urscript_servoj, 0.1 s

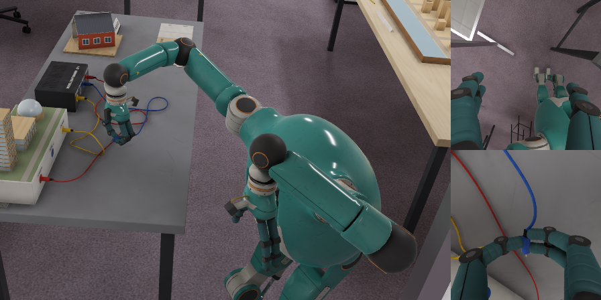R joints 109 108 -73 110 -73 92 96, 431 -421 944, -1 0 -100, -39 92 0, 4, tips 0 -11 128, 12 9 130, -12 11 130. L joints 156 93 -86 113 -52 111 -32, 370 277 1121, 0 0 -100, 0 -100 0, 126, tips 0 75 145, 12 -74 147, -12 -74 147. Torso joints 374. Base. Camera 899 954 1951, -44 -69 -58, -87 48 10
servoj([1.9034, 1.8788, -1.2808, 1.9151, -1.2719, 1.6110, 1.6695]) # right
rq_move(247) # right
set_thumb([0.000, -0.011, 0.128]) # right
set_index([0.012, 0.009, 0.130]) # right
set_middle([-0.012, 0.011, 0.130]) # right
servoj([2.7203, 1.6262, -1.5085, 1.9653, -0.9037, 1.9368, -0.5577]) # left
rq_move(0) # left
set_thumb([0.000, 0.075, 0.145]) # left
set_index([0.012, -0.074, 0.147]) # left
set_middle([-0.012, -0.074, 0.147]) # left
set_torso([0.374])
set_base([0.000, 0.000, 0.0000])

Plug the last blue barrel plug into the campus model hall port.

servoj([1.8947, 1.7230, -1.2685, 1.7373, -1.3187, 1.6252, 1.9335]) # right
rq_move(255) # right
set_thumb([0.000, 0.010, 0.112]) # right
set_index([0.012, -0.010, 0.117]) # right
set_middle([-0.012, -0.009, 0.118]) # right
servoj([2.7198, 1.6263, -1.5087, 1.9645, -0.9035, 1.9363, -0.5585]) # left
set_base([0.000, 0.000, -0.0001])
